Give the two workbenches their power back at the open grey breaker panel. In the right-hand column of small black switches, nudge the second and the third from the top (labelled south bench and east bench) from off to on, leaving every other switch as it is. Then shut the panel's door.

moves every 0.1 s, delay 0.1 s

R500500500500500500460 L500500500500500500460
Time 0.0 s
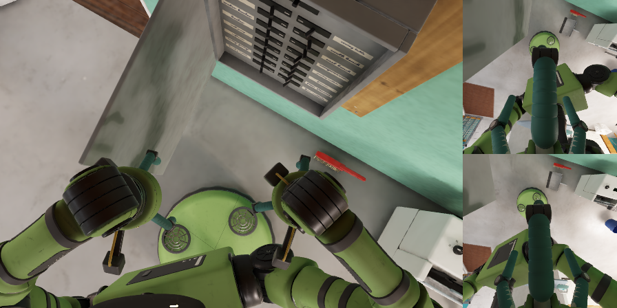C586 R521686240500600500596500526102e563660194 L461673241500600500596500527102e412651206

R505502505502499498460 L500500500500500500460
R512506512506497495460e512509509 L500500500500500500460
R518511520511495492460e520515516 L500500500500500500460
R523514527514494491460e522518515 L501500501500500500460
R524515531516494490460 L494498499501500499460
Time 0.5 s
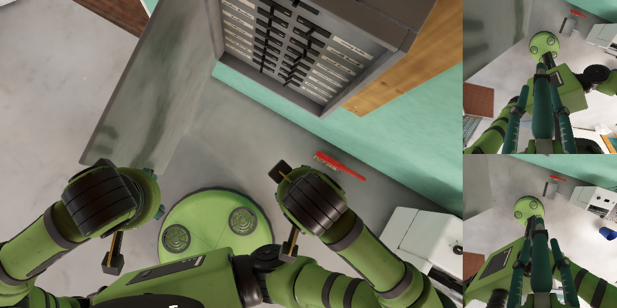C586 R526689245507599510595491530033e567663197 L461672241500600500596499527040e412651205

R523515533517494489478 L481495496502499497470
R520514533517495489500 L464491494503499493500
R516514533517495489500 L451489494504498490500
R513514535518495489500 L444490501504498488500e443508485
R512515537518496489500 L444492510504498486500e446513487
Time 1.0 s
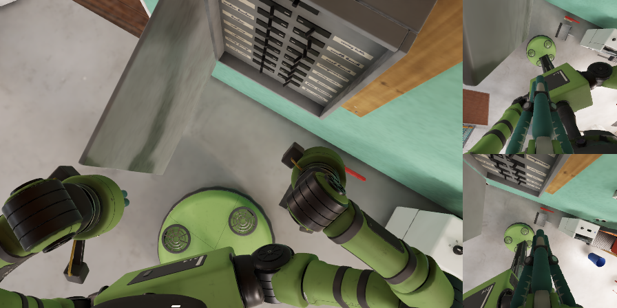C586 R536696261521591537588467532002e574670200 L447669239510599505595489528002e398651202

R511516539518497490500 L454495523504498485500
R510517541518498491500 L467497534504497485500
R507517543519498491500 L484500543503498486500
R503517544519499491500 L497501548502498487500
R499517543518500491500 L506502544502498490500
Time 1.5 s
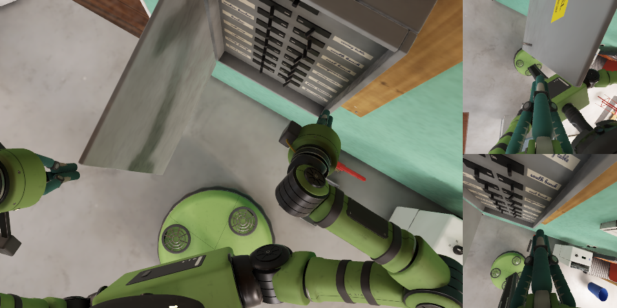C586 R540703280532571563580444523002e579676205 L430667252533594511589465530002e379658202

R496516541517500492500 L509501534502498492500
R493513534515500493500 L507501520e507501509
R493509525511500495500 L504500508
R495505514507501497500
R498503506
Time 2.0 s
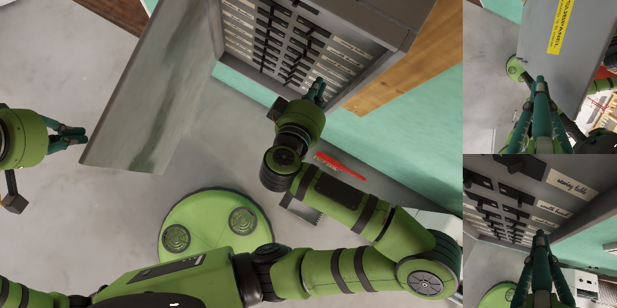C586 R537709297539551577573432508002e574672215 L433668265541590513585457531002e382661209

hold
hold
L500500501
R500500500
R501501511
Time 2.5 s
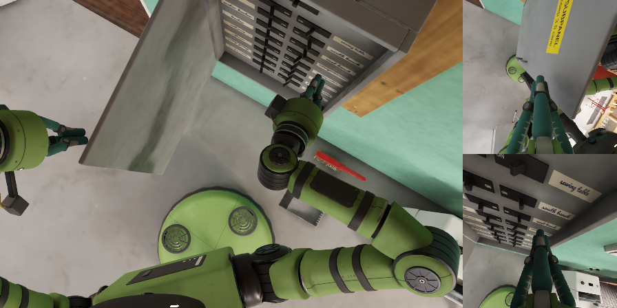C586 R537710298539549578573432506002e573671216 L433668264541590514585457531002e382660209

R503504528
R504506536
R502505533
R495501525
R486499518
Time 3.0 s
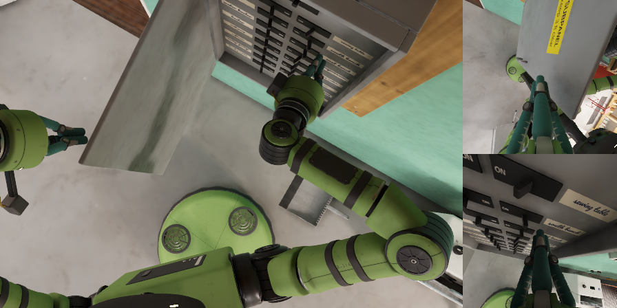C586 R538712310540549577573432506002e570670223 L433668265541590514585457531002e382660209

R478498513
R475499512e480492520 L499499498500500499500
R474499514e486498519
R477499514501497500500e493503515
R490501508e509509502
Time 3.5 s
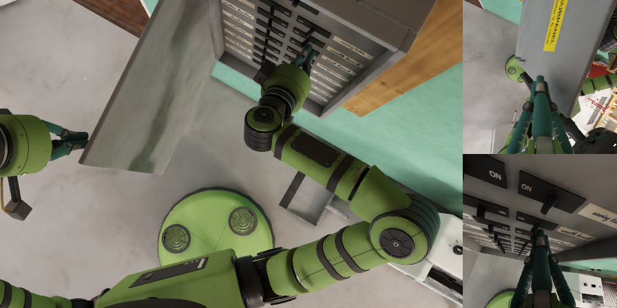C586 R533711313543550576573431504002e561666231 L435667262541590514584456531002e382661209

R504502499e526517488
R515515493
R522535488
R520541488
R511533493
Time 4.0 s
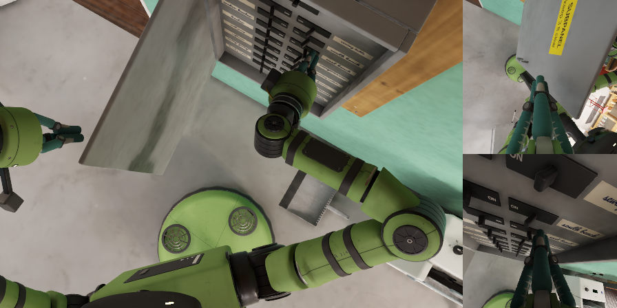C586 R536719312539549578572431507002e571674228 L431668265543590513584455531002e382661209

R497518502
R482508510 L498501501
R473501515
R472500516
R476499514
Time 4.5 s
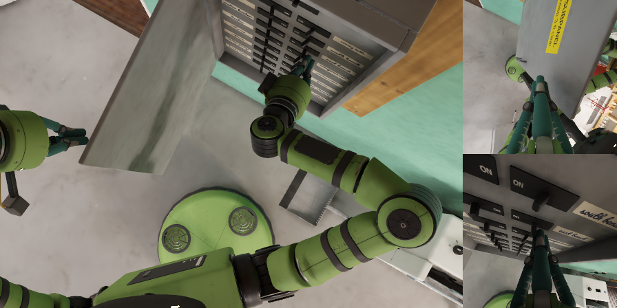C586 R533726313540549577572431506002e567674234 L433668264542590514584456531002e382661209

R482500513
R489500508
R501500498e522512486
R504497485e529514477
R502493471e521507477
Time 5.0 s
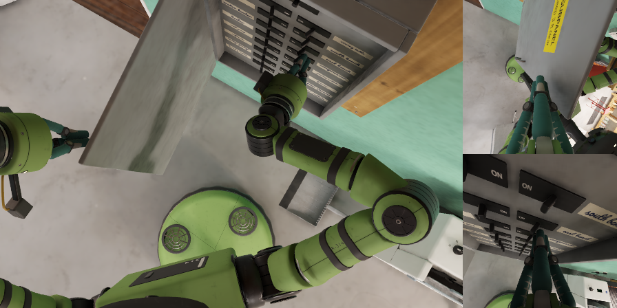C586 R532726313539549578573432506002e564672237 L433668264542590514584456531002e382661209

R501492468e509500484
R503494478
hold
hold
hold
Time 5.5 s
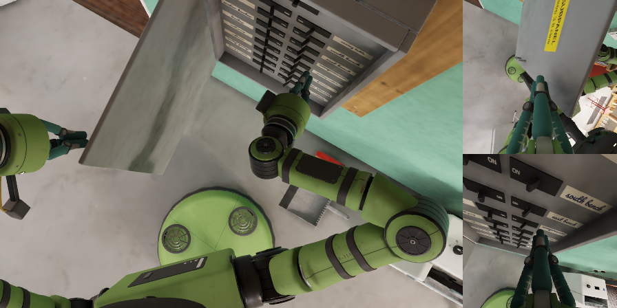C586 R533723303539549578573432506002e570674230 L434667263542590514584456531002e382661209

R497501503
hold
R502497496499500501500 L504499495
R504491489497499503500 L513498490
R504483482494498506500 L522499486
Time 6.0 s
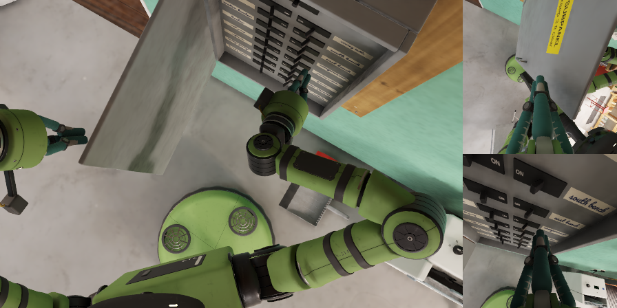C586 R533723304539550578573432507002e570674230 L433668264542590514584456531002e382661209

R503475470492498509500 L533500481
R501469460490497511500 L542500478500501500500
R497468450490497512500 L552499477e520488495
R494470444490496513500 L559499478e528487497
R489474442491497513500 L562499482e533487499
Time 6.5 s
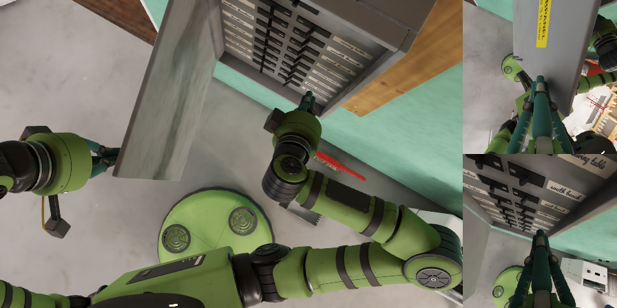C586 R533711287526565571582446519002e579680216 L451668255542590513585456530002e386657207

R484478442493497512500 L561500488500500499500e536490502
R479481443494498511500 L557500494500500498500e538493504
R475483444496498511500 L552501498e539496505
R471484446498498511500 L547500499500501498500
R469485449500497511500 L543500501501501498500
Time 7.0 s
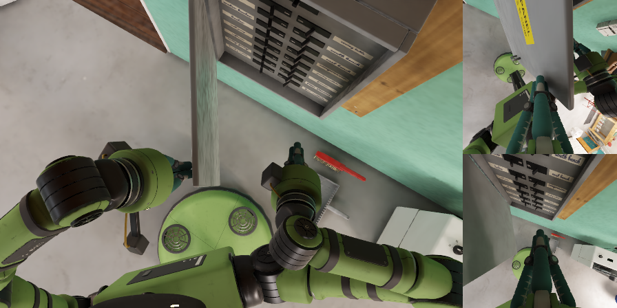C586 R524701260509574566590465527002e582682204 L479668251542590513584456531002e404653208

R468485454501497511500 L537500502
R467485461502497511500 L531500504
R465485469504497510500 L525500505501500499500
R464484477506497509500 L515500505
R464482487508496508500 L494500504
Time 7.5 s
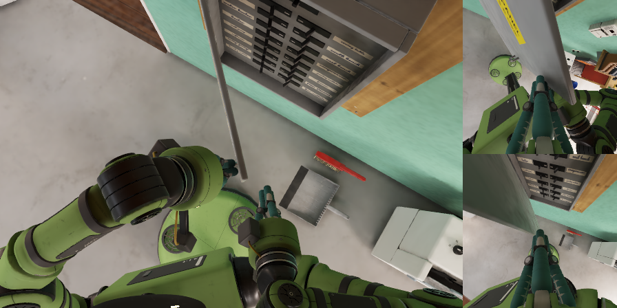C586 R510693240494572569593478531002e578677192 L495668252544589514584454529002e420654211

R464479496510496508500 L472499504500500499500
R464475508512496508500 L453499505e457497497
R466473519513495507500 L443500505500500499540e452499495
R472473528513495505500 L441500505499500500540e453502494
R479476531512496504500 L446500505499500500540
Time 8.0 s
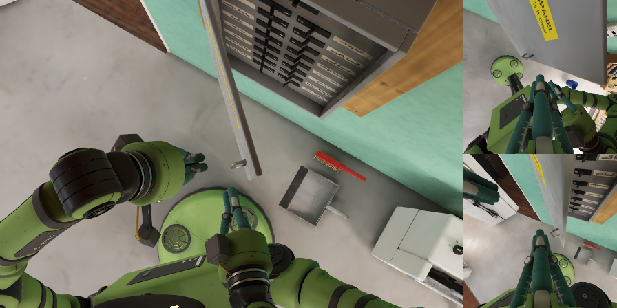C586 R494682242481557580593484534002e571670185 L478668254545588514583452529013e408654210

R487481528510497503500 L459500505499500501540
R493487520507498502500 L472501503500500501540
R498492510 L487500501500500501540
R500497503 L496500500500500501523
L500500499
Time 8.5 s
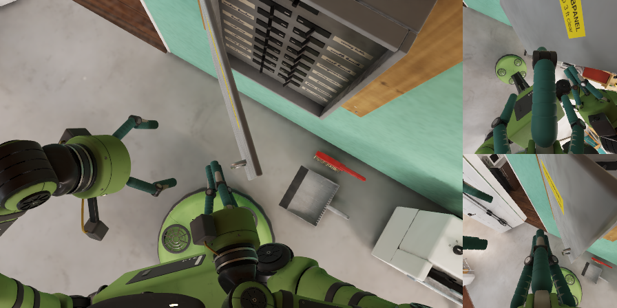C586 R488675252476547585592483535002e568665188 L463668256545588514583453529099e393656209

hold
hold
R512500503502503500500
R525500506503506499500
R537500509505509499500
